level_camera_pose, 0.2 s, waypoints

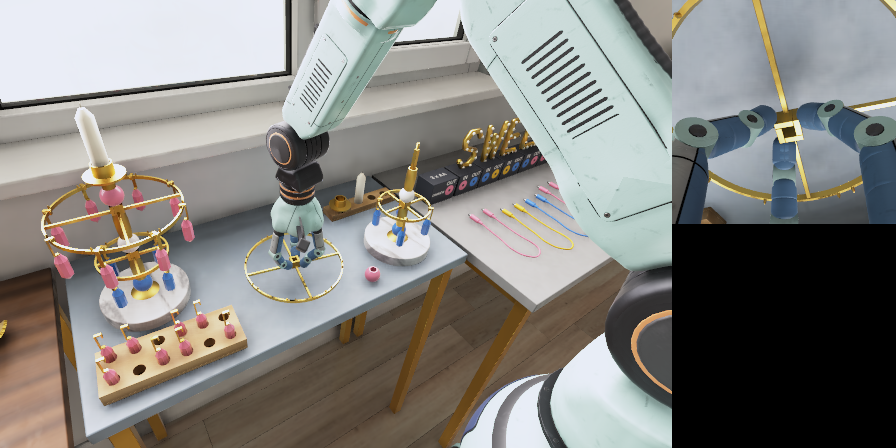R -40 519 541, 0 100 1, -94 0 33, 18, tips 0 -15 147, 16 10 147, -14 9 147. Base. Camera 574, 4 62 78, 100 -7 0
R490630385500600501406500533018t500500500i500500500m500500500 B500500500

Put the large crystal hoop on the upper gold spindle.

R499606392500600501405500533003t500510495i489493494m513492493 B499500500
